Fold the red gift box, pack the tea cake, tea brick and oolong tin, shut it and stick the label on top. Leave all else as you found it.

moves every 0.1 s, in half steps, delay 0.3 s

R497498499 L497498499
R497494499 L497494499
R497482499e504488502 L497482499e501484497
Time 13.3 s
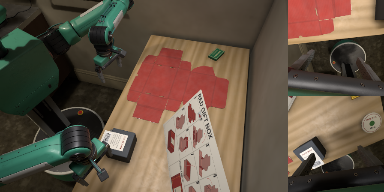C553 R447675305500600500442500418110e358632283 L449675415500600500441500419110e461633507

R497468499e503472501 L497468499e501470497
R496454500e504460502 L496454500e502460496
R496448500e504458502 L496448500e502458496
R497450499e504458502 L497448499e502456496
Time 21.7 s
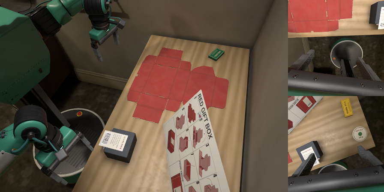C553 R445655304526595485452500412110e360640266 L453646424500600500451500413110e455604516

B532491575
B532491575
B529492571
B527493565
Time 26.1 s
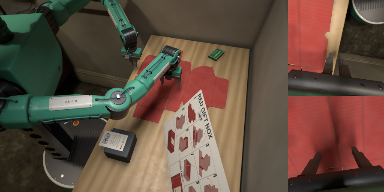C553 R520718431502600499594498467080e462655357 L468719471500600500406500533014e425631547

hold
R494514499 L499514498
R493532500 L499532498
R493540500 L499538498
R494536499 L499534498
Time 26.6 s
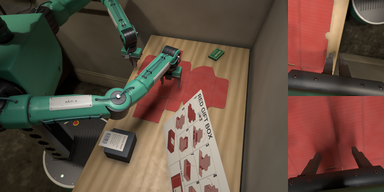C553 R520719431502600499594498467080e462655357 L468720471500600500406500533014e425632546

R493520497 L496520498
R493516497499500498500
hold
hold
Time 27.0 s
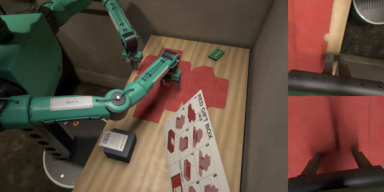C553 R519725432502600500594498467079e461658359 L468726471501600500406501533014e427634545

L507504496
L513500494
L516500492500498500500
L512500493
L508500495
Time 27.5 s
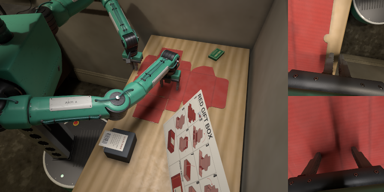C553 R519725432502600500594498467079e461658359 L470726470500600500406500533014e427635545

L510498496
L511490495
L511480495
L512470493
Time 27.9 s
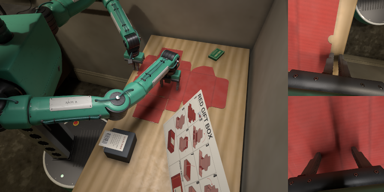C553 R519725432502600500594498467079e461658359 L471726470499600501405499532012e429635544

L514464491
L520460490
L523456488e508480495
L530456484e514476491
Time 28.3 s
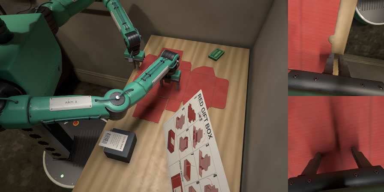C553 R519725432502600500594498467079e461658359 L472721470499600501405498532012e429633544

L536458482e516484488
L545466478e521490484
L552474477e528492477
L559494474
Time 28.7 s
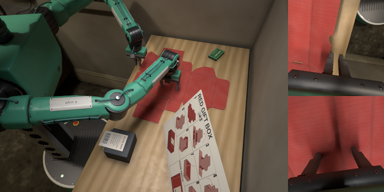C553 R519725431502600500594499467079e461658358 L477714468499600501405498532012e431629542

L561512476
L560524479
L557534478
L549548481
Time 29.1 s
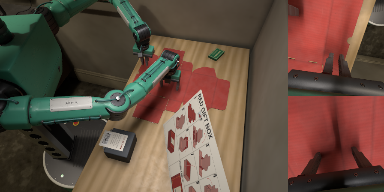C553 R519725431501600500594499467080e461659358 L489712463500600501405499532014e439629536

L536554486e531524464
L519536493
L502504499
L476454515
